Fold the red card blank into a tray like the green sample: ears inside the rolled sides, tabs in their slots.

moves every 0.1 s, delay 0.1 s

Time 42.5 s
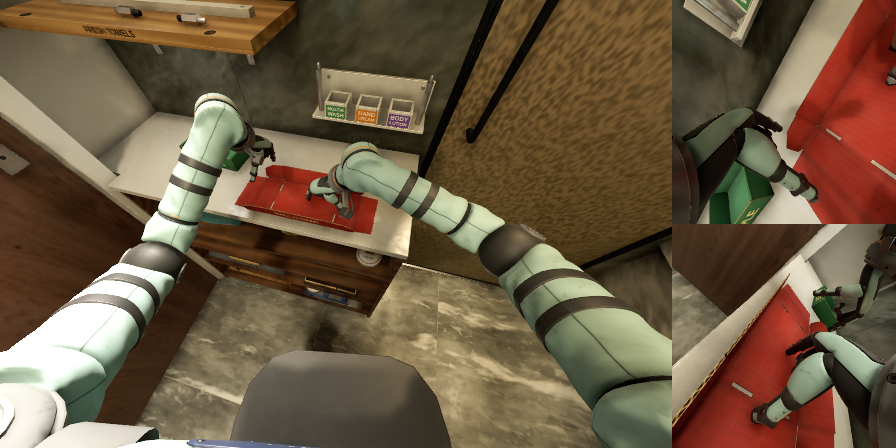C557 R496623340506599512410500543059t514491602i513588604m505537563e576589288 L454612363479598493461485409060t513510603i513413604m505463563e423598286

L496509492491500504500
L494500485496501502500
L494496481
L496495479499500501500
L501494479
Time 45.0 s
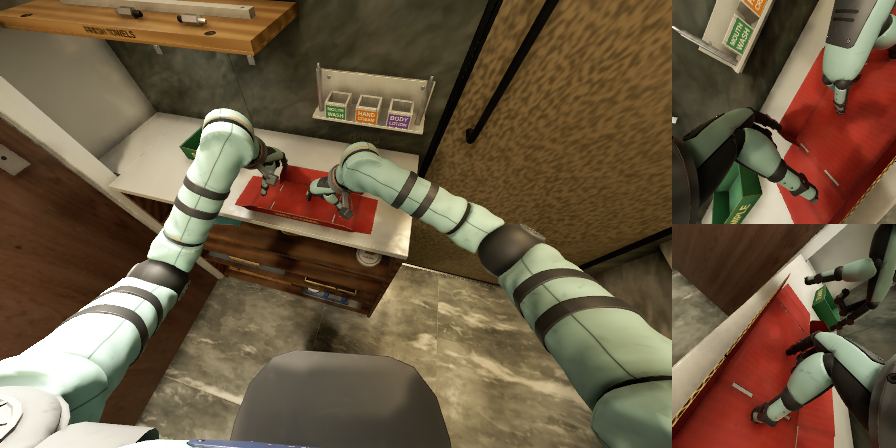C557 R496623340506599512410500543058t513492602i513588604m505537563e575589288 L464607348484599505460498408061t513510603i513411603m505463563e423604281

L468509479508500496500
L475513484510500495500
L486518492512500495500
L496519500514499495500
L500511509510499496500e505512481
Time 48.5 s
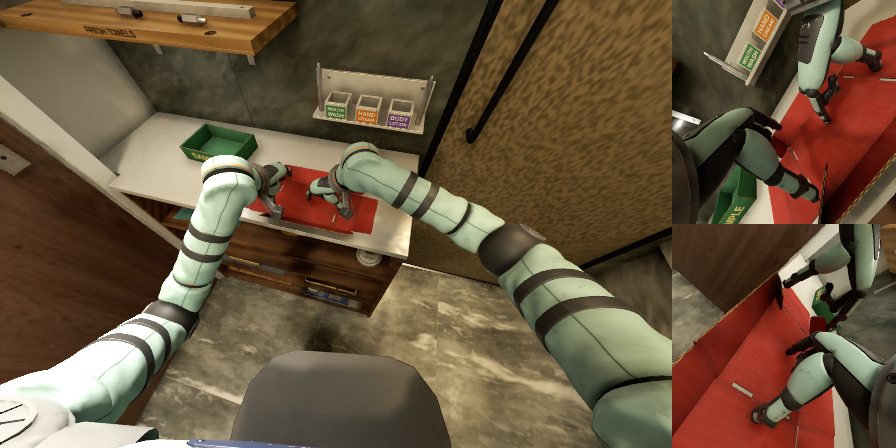C557 R496623340507599512410501544057t515492602i513587604m505537563e576589288 L469610343490597521461515409061t514511603i513411603m505463563e426616267

R501467497t499498501i501494501 L505490499494497498500
R500464496t497497501i499509498 L506496489500494491500t500500501
R501473501498504503500t497497501i499513498 L507500486503492488500t499500500
R503484508497508506500i499512497 L506501488503493488500t499500500
R505494514496511507500 L504501493502496493500
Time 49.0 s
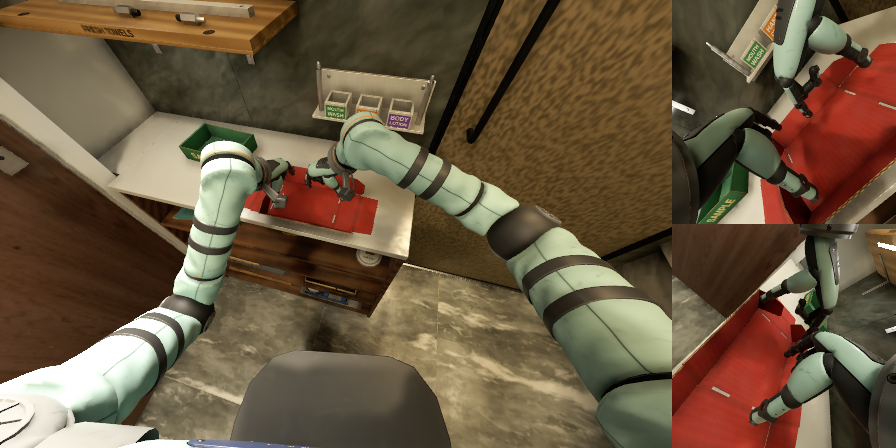C558 R496608340506599510412501547059t513490603i513586605m505537563e577581291 L473607340501599514471514405061t513511603i513411603m505463563e433616269

R507499516495513508500 L502500498500498498500
R507500516495514509500
R506500515495514509500 L500499499
R506500515495514509500
R506500515495514509500
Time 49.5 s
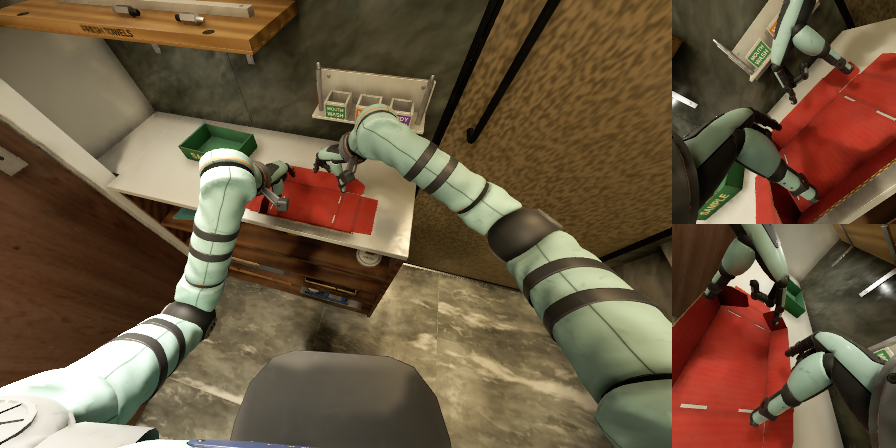C558 R499608349491600500427493568059t513490603i513585605m505537563e577582290 L473608338504599515474515405061t513511603i513411603m505463563e433617266

R506500515496514509500
R506500514496513508500
R504499508497508505500
R501499501
hold
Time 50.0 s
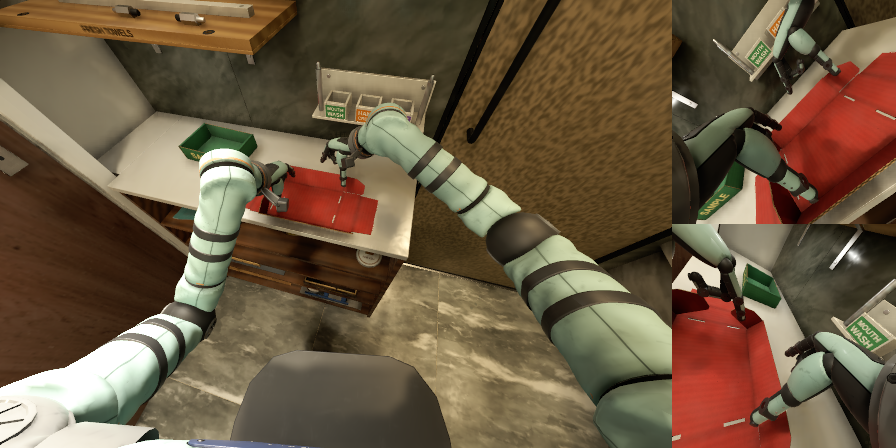C558 R501608356477597496444490582059t513490603i513585605m505537563e577584289 L473608338504599515474515405061t513511603i513411603m505463563e433617266

hold
hold
hold
L501499498
hold
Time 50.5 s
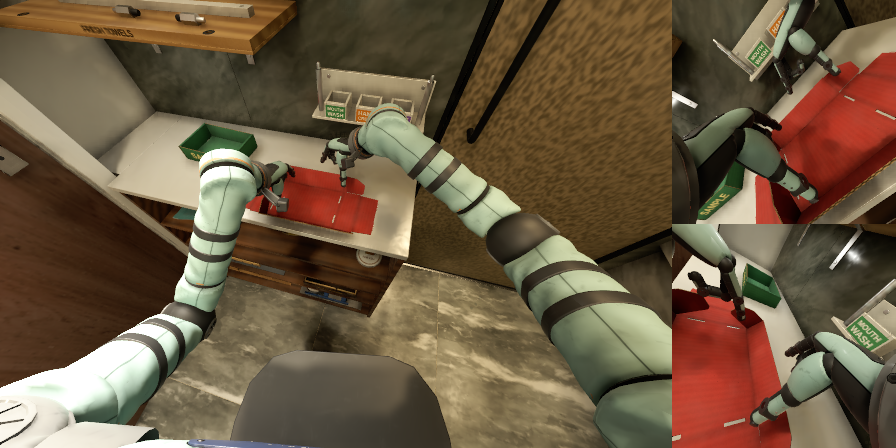C558 R501608356477597496444490582059t513490603i513585605m505537563e577584289 L473608338504599515474515405061t513511603i513411603m505463563e433617266

L500498498
hold
hold
hold
Lt500502499i500497499m500500502
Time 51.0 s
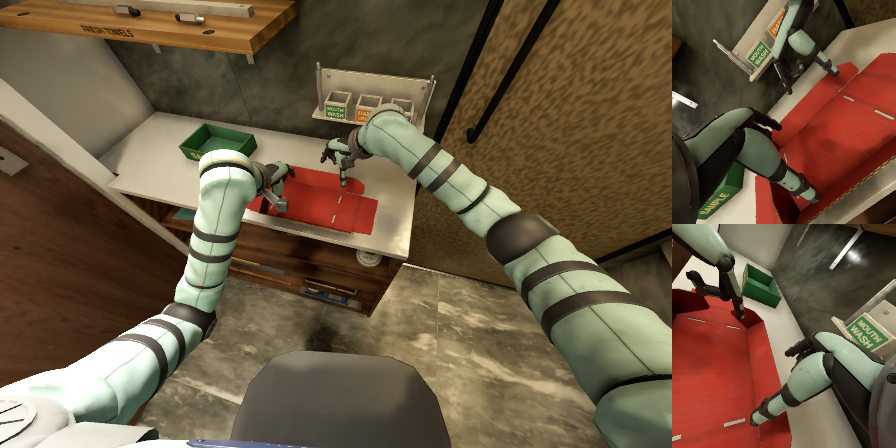C558 R501608356478597496443490582059t513490603i513585605m505537563e577584289 L473608338504599515474515405061t513511603i513411603m505463563e433618266

Lt500509496i502490495m499492518
Lt500515491i503484490m498464533
Lt499517488i504483488m498437528
Lt498513490m499438512
Lt498507493i502493494m501459497
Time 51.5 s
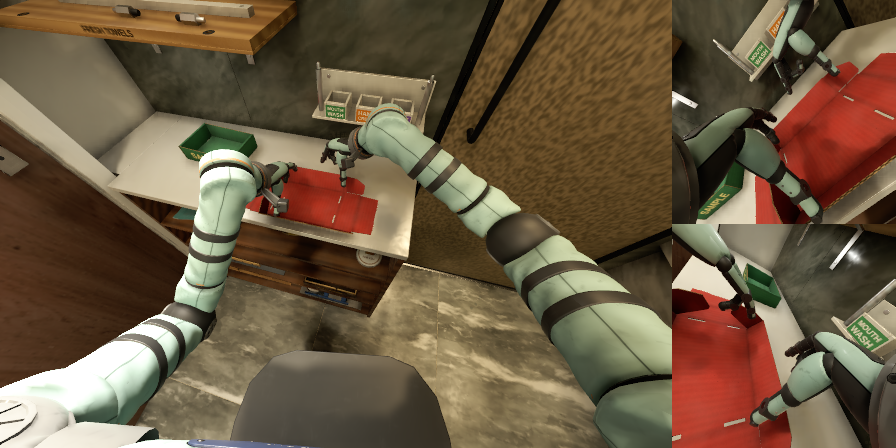C558 R501608356478597496443490582059t513490603i513585605m505537563e577584289 L473608338504599515474515405081t512526594i516394593m502421598e433618266

Lm501480494
Lm501491496
R500500499 L500499499t502501499
R500507500501500500500 L500505498502500500500
R501514500 L500513497504500499500
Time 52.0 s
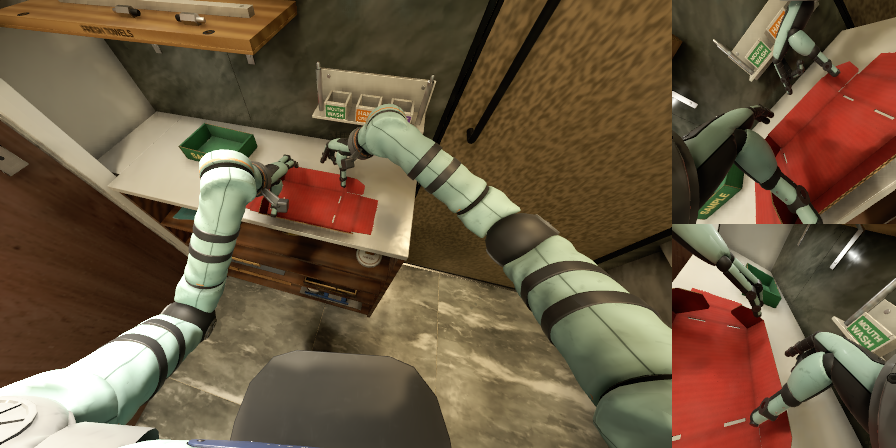C558 R501609356478597496443490582059t513490603i513585605m505537563e577584289 L473608338504599515474516405081t512531589i518390589m504390591e433618266

R500518499 L500516497
R500517498 L500515499
R499510494499500499500 L501509504
R498501489497500498500 L503502507
R497495486496500498500i500504499 L503496509
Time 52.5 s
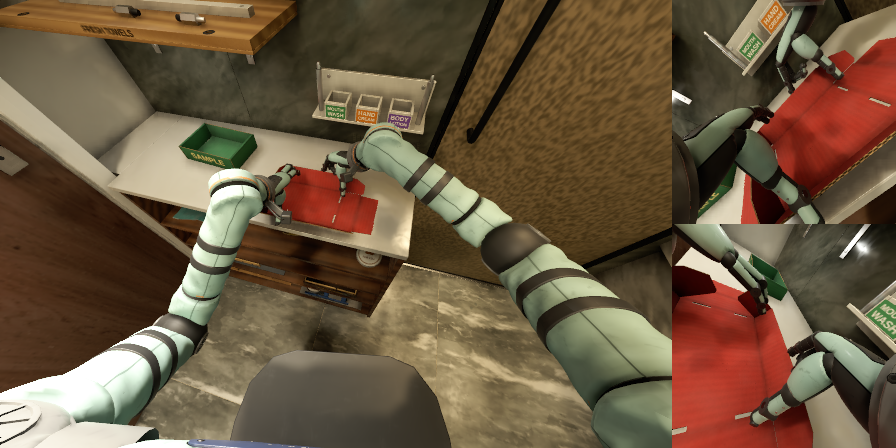C558 R501617355479598495443491582059t513490603i512586605m505537563e576588287 L474615339505598518474519405081t513532589i518390589m504389591e430620261

R496494485496500497500 L503496510
R496494486496500497500i501504499 L503497510
R496494488496500498500 L503498508500500500500
R497495492 L502501505495500501500t500499500
R499497495 L501504502489500503500
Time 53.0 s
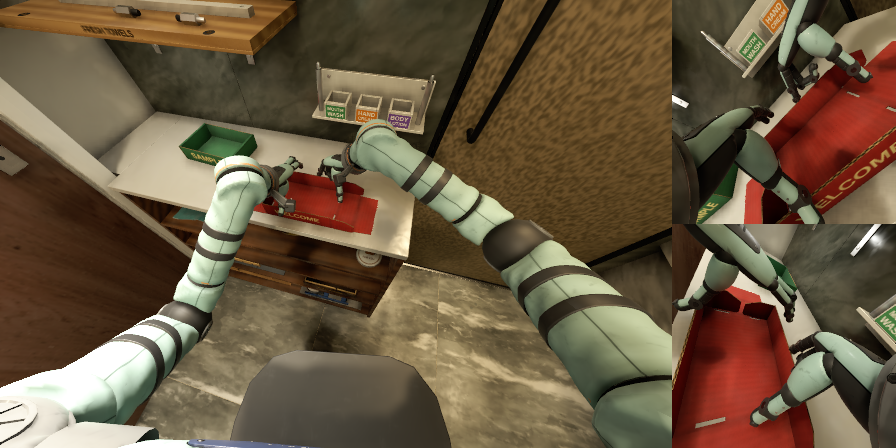C558 R499615348483598489443500582062t513490603i513591603m505537563e576587288 L475614344504599516474516405081t513532589i518390589m504389591e432618266

L501506500488500504500
Ri501499501 L501505499489500503500t500499501
Ri501498501 L500503498493500502500
Lt501499501
Ri502498501 Li500501501
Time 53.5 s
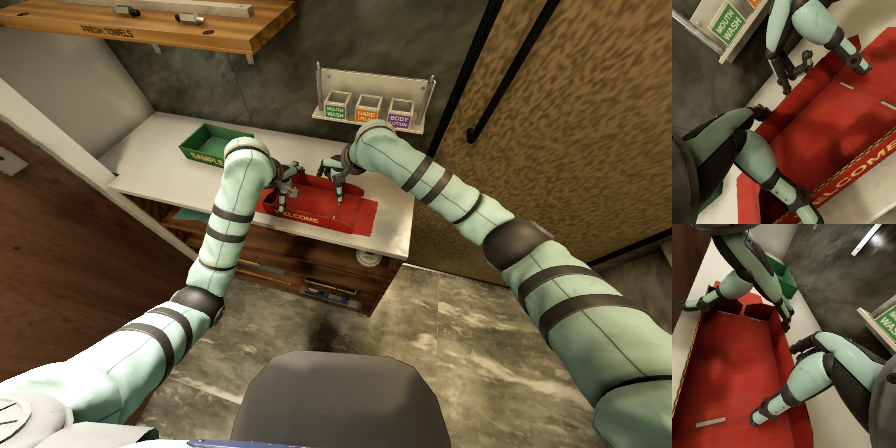C558 R499615347483598488443500582061t513490603i512590603m505537563e577587288 L475617344499600497474497404081t512531588i518389589m504389591e437615271

hold
Lt500498503m500503502
R500499500i501498501 L500500500t500492508m500508507
R501499501 L500501501t500488510m500512509
R509500505503502501500 L500502501t501494506i500503502m500502501
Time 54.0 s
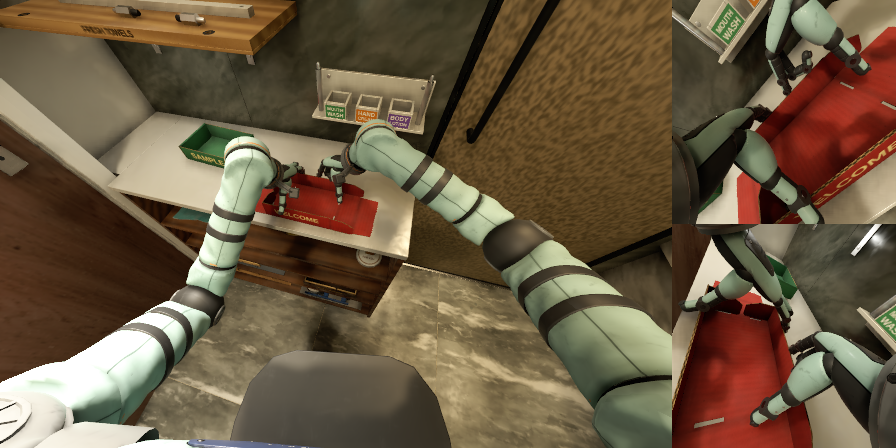C558 R499615347483598488443500582061t513490603i513589604m505537563e576587288 L475617344499600497474497404081t512530591i518390589m504392594e437615272

R520502509507504502500 Lt500497502i500504503m500500498
R529503502507507501500 L500504501t500497501
R535504492506510500500i499501500
R537503487506511499500
R535503487505511499500
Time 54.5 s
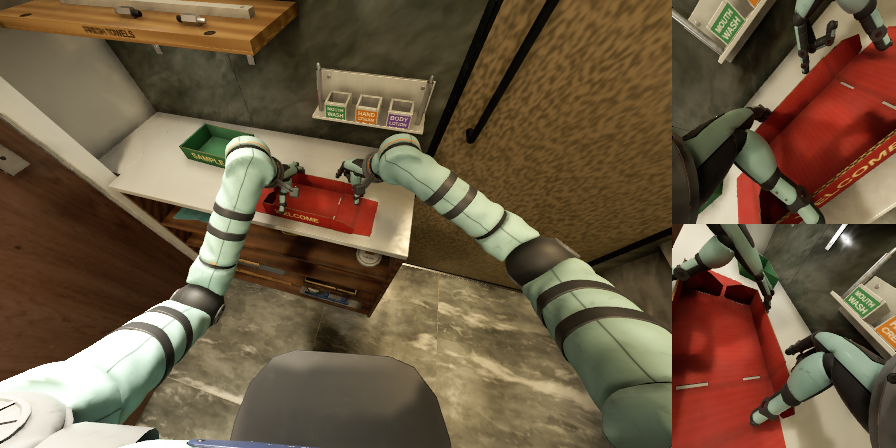C557 R513617348481598502454489588060t513490603i513588604m505537563e587591283 L475617345499600496474496404081t513530590i518391590m504392593e437614273

R521502491503507499500
R507500497
hold
R499499500500500500500
hold
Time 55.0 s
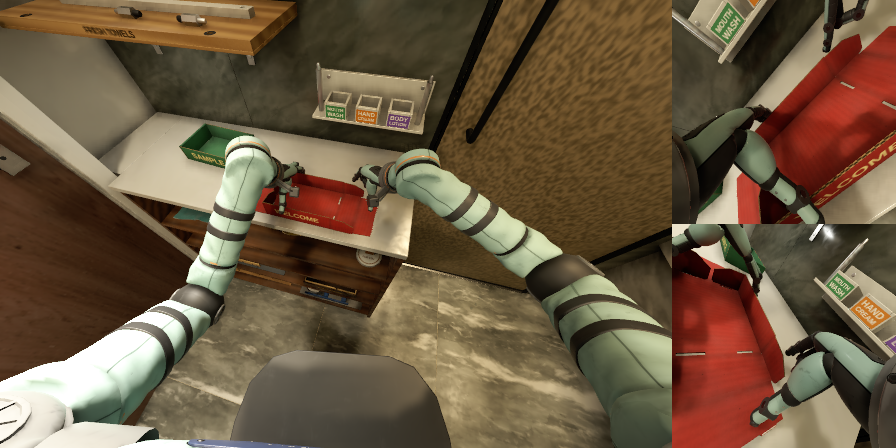C557 R520617345482598507462486591060t513490603i513587604m505537563e595594277 L475617345499600497474496404081t513530590i518391590m504392593e437614273

R500499499
R500500491500501500500
R500501480
R498500477500499498500
R495500480501495496500
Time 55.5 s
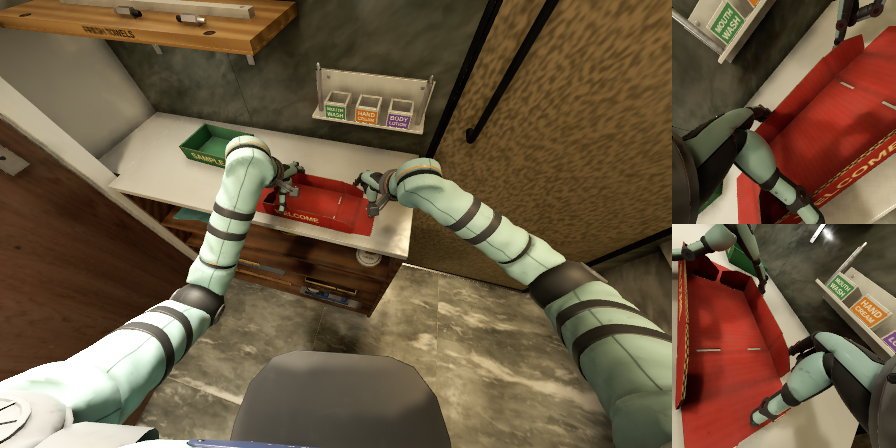C557 R520618339482598508463486592060t513490603i513587604m505537563e596596275 L475617345499600496474496404081t513530590i518391590m504392593e437614273

R491499486503490495500i500502499
R489499491504487493500
R488499495504486492500i501503499
R488499499504487493500
R485499504506492492500
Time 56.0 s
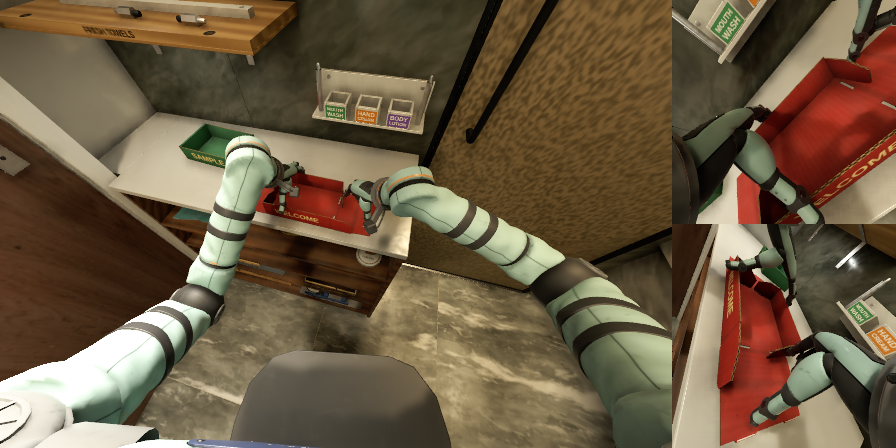C557 R515618334493599512443486581060t513490603i512587605m505537563e596595276 L475617345499600497474496404081t513530590i518391590m504392593e437614273

R481499509508498490500i501505499
R483499514507501490500
R488499516506501493500
R494498511504501496500i500503499
Lt498496503i500502502m500502501
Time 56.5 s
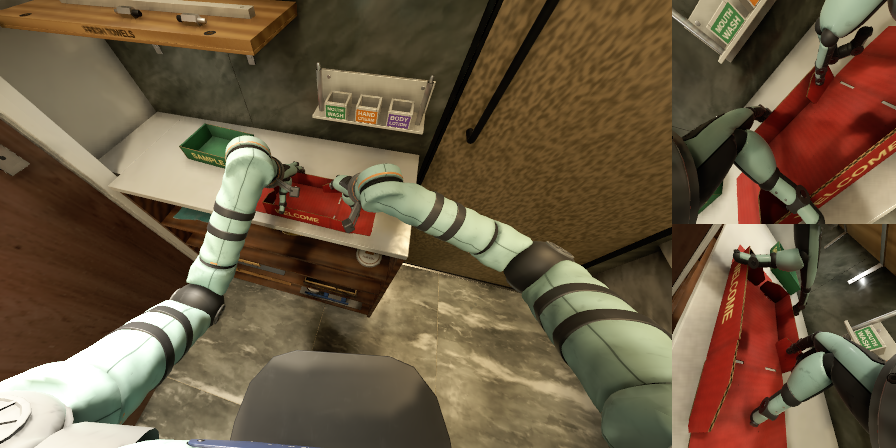C557 R509618340507597523438486577061t513490603i513590603m505537563e587593282 L475617345499600497474496404081t513530590i518391590m504391593e437614273

R500499500500500500500i500501500
hold
hold
Ri499500500
hold
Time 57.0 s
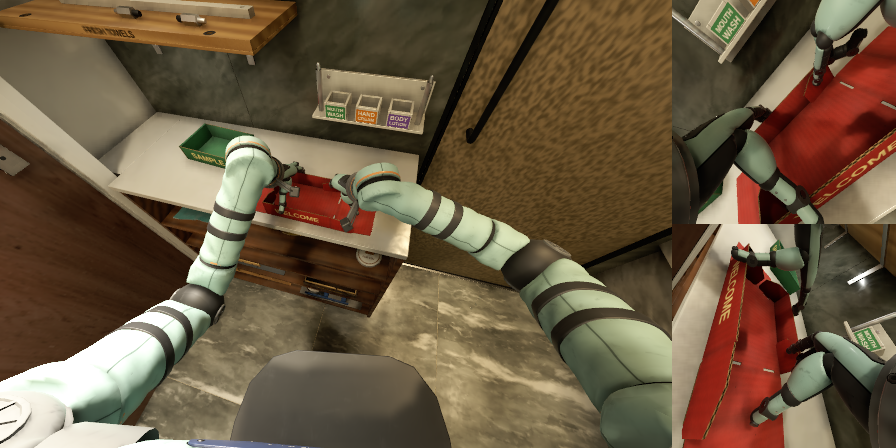C557 R508618341508597524438486577061t513490603i514590603m505537563e585593283 L475617345499600497474496404081t512530590i518390590m504392593e437614273

R500500501
Ri499500500
Ri499500500
hold
hold
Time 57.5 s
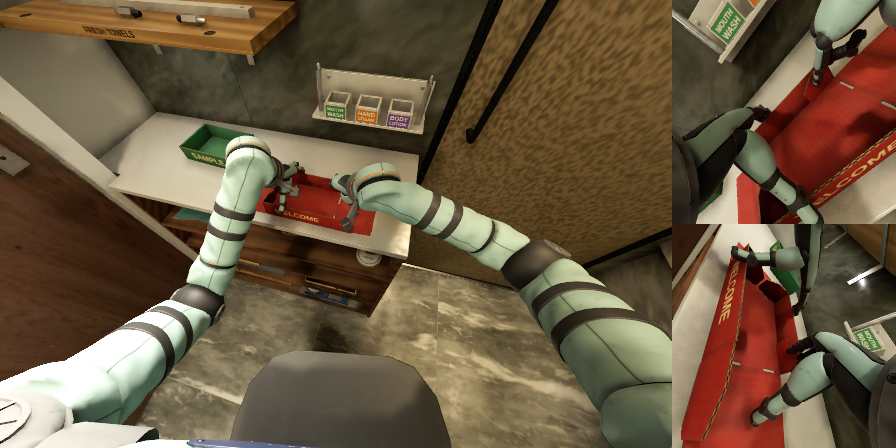C557 R508618341508597524438486577061t513490603i513589604m505537563e585593283 L475617345499600497474496404081t512530590i518390590m504392593e437614273

R500485499498500503500
R499472495496500505500
R500476484496503504500i499500500
R501485471498506502500
R502493461499509501500i500499500
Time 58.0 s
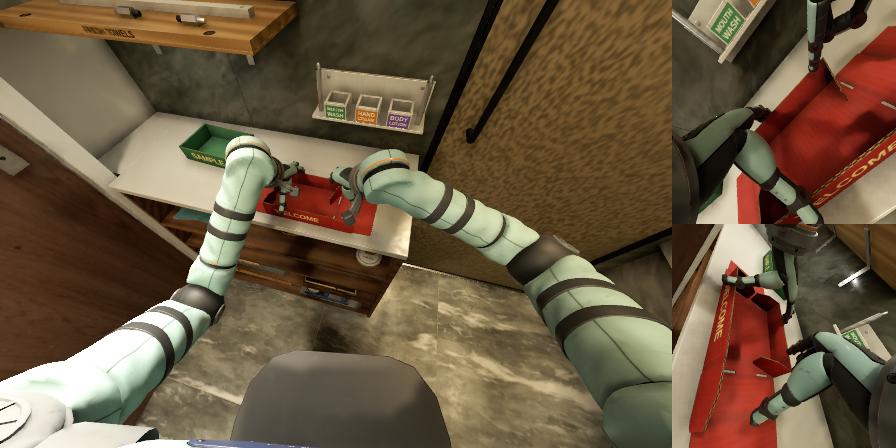C557 R508609336503598519441486580061t513490603i512589604m505537563e587591283 L475617345499600497474496404081t512530590i518390590m504392593e437614273

R502499455499511500500
R502503452500512499500i501500500
R502504452500512499500 Lt500496503
R501507460500510499500
R501512471500507499500
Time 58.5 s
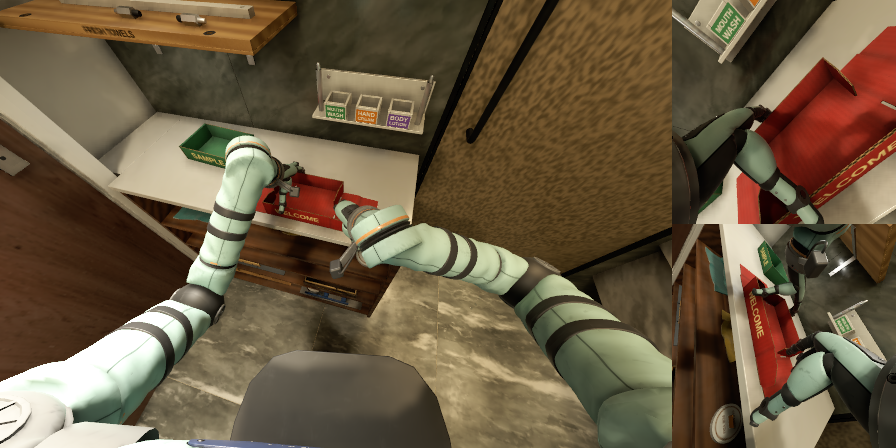C557 R510610311506598519459485590061t513490603i513589604m505537563e585600278 L475617345499600497474496404081t512530590i518390590m504392593e437614273

R502518487499504499500e502509491
R503519501499501500500e511498497
R505512512499498501500e518490502
R507504520498494503500
R505500522497489505500
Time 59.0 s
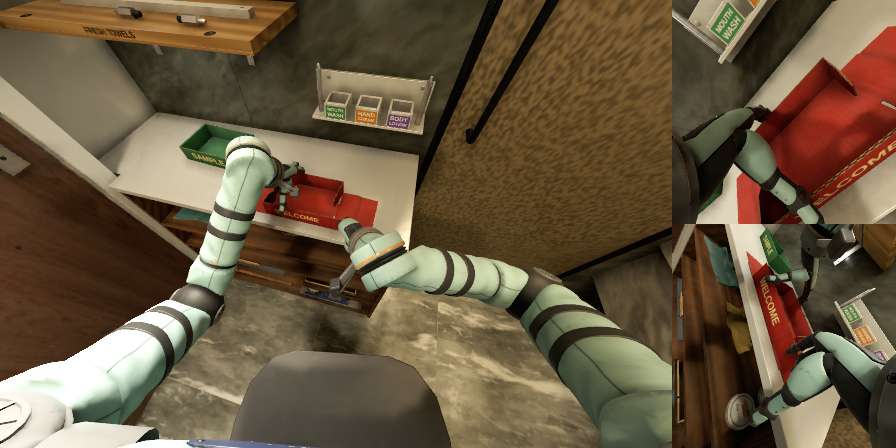C557 R511618310506598517461486591061t513490603i513589604m505537563e587603274 L475618345499600497474496404081t512530590i518390590m504392593e437614273

R501498521497486507500
R498498518496485508500
R495498515495485508500
R489499511494488510500i500502499
R483499506492493511500i500504499
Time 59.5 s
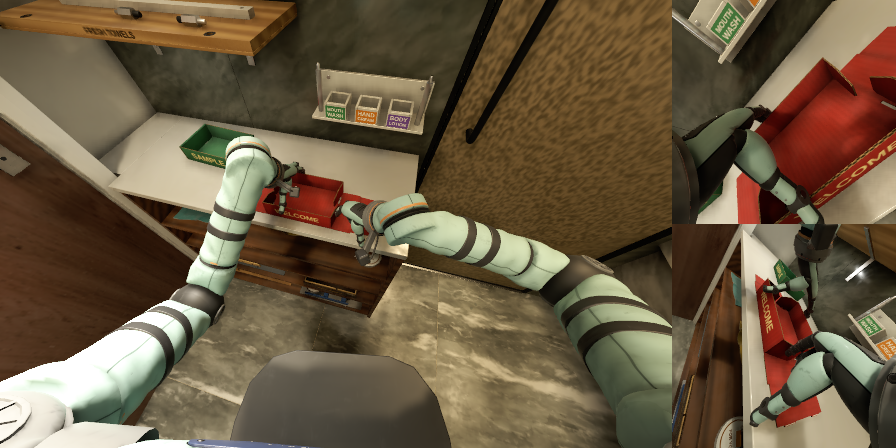C557 R510618319490599509441487579059t513490603i512585605m505537563e598594276 L475618345499600497474496404081t512530590i518390590m504392593e437614273

R479499497492497510500i501507498
R480498491494498508500i501505498
R489499493497499505500
R497499497
R499499498
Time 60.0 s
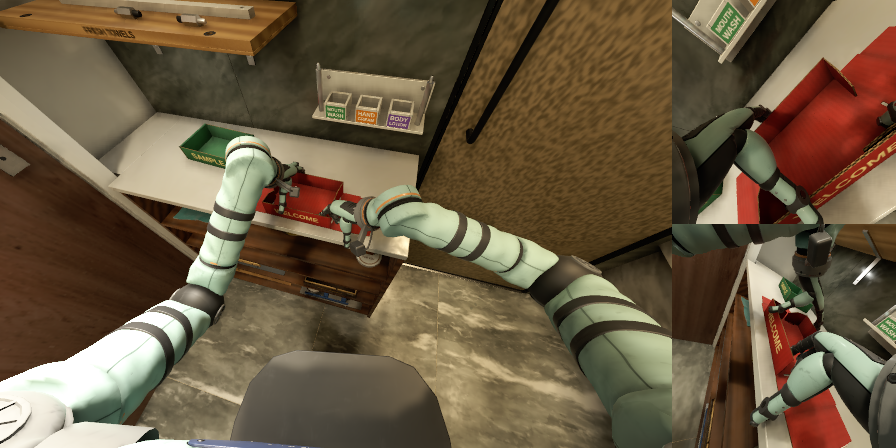C557 R502618318475597498439486578061t513490603i512590603m505537563e595595276 L475618345499600497474496404081t512530590i518390590m504392593e437614273

Ri502502499
R499498499t500502501i502498501 L500502499
R499490500501500498500t500508501i501491502 L500501499t502495503i501502501m499502500
R500481501503500496500t500511501i501487502 L500500500501501499500
R500476501504500495500t500512501i501488501 L500500501501507499500
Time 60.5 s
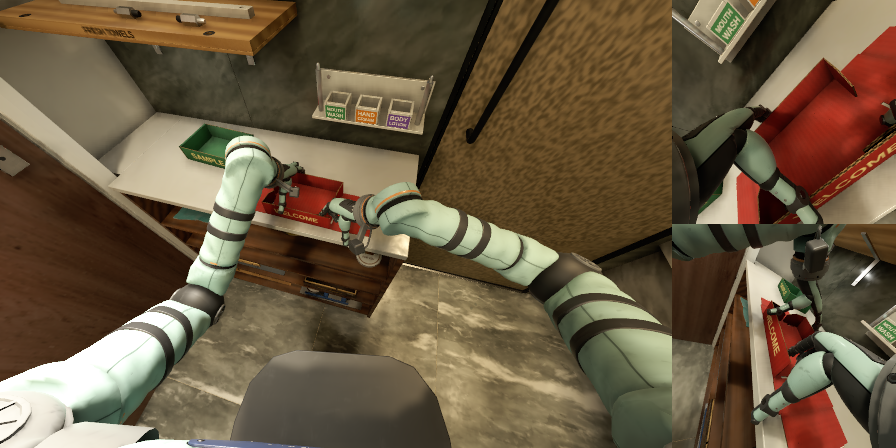C558 R502615318477597499439486578055t513493604i512583606m505537563e595594277 L475617345499600496473496404081t512530590i518390590m503392593e437614272

R500477500504501496500 L501500503501514500500
R501487495505503498500t500506499i500494499 L502500504501517500500
R502497490506505500500t500503498i500492499 L502500504501518499500t498495504i500502501m501501501
R502501486506506501500t500506499i500490499 L502500503501518499500
R501500486507506501500t500510500i500489500 L502500503502518499500
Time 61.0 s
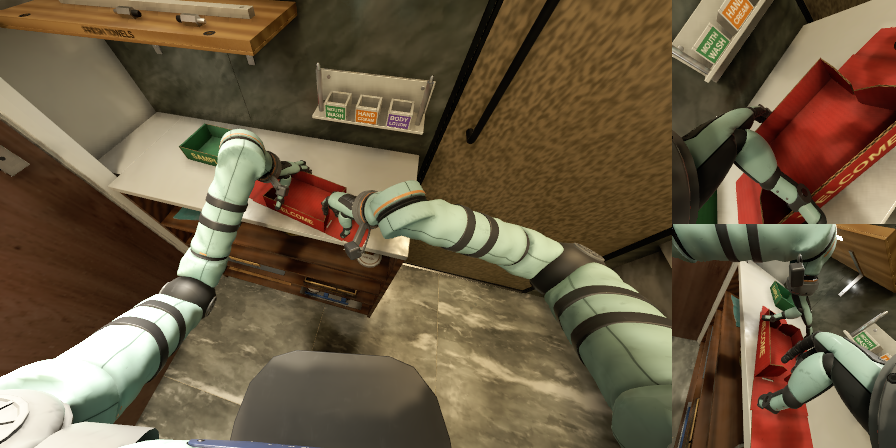C558 R502609316481598510442481580034t513506605i513569605m505537563e594591280 L476617347499600496449496414081t515530590i518390590m503392593e433612275

R500501486507505501500t500511500i500490500 L502500503501519499500t496495504i500501501
R501501486506505501500t500511500i500496500 L503500503501519499500
R501500486506506502500t500506500i500498500 L503500503501518499500
R501501486507506502500t500506499i501491498m500500499e497513490 L503500502501518499500
R501501486507506501500t499500500i500498500 L504500502501518499500
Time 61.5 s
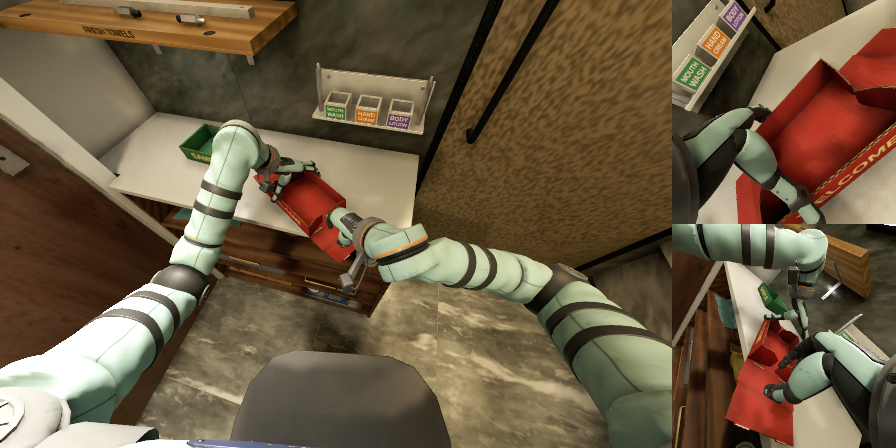C558 R503609309480595524452469582017t513519605i513559605m505537563e593599274 L478617349498600497423496436081t513530590i518390590m503392593e431608279

R501501486507506501500t500503500i500498500 L504500502501518499500
R501501486507506501500t501514497i501490497m500500498 L504500502501518499500t496495503m502502501
R501501486506506501500t500502500i499501500m500500501 L504500501501517499500
R500501486506506501500i499503501m500500501 L502501500501511499500
R501501488506505501500 L501503500
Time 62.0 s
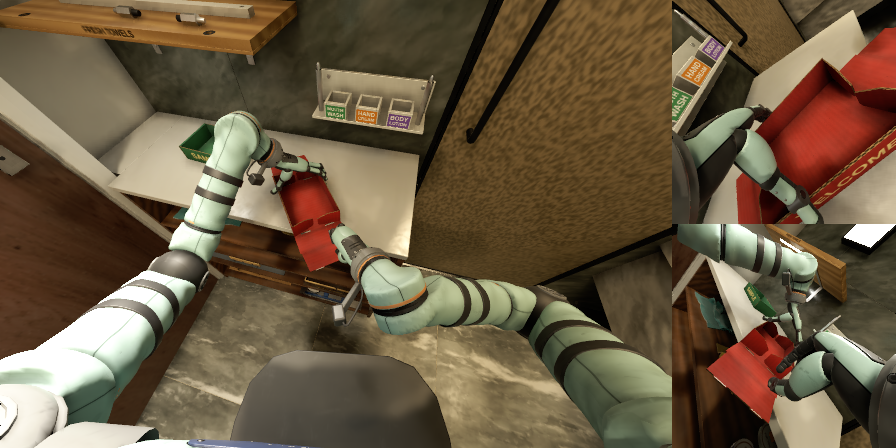C558 R504610302482591538463458583005t513526604i513552604m505537562e590607267 L480617350497600498407497463081t511530590i518390590m504392593e431603284

R501499492504503501500
R500499497
L500503500500501499500
hold
L500502499t499495504i501502502m500502501
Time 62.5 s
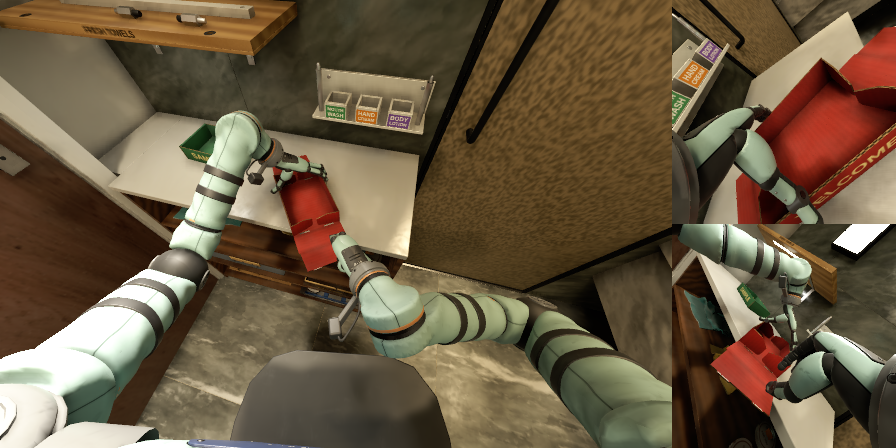C557 R504610299482588543467453582012t513522604i513556605m505537563e589611263 L480618350497600499407496464081t512530590i518390589m504392593e431603285

R500502498501501500500 Le504504498
R500516486507504502500e504507488
R499531474512507504500e506513476
R499538476512506504500e506511476
R499542484509504503500e506507482
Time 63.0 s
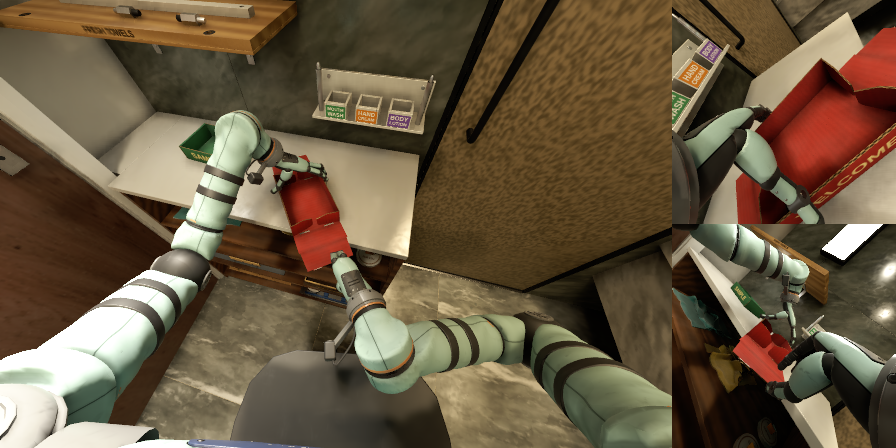C557 R504620293482582555474443578012t513522604i513556605m505537563e590614258 L480617350497600498407496465081t512530590i518390590m504392593e432603285

R499543494505502502500e504504490
R498540502503500501500e501501498
R495524513
R492505522
R493489519
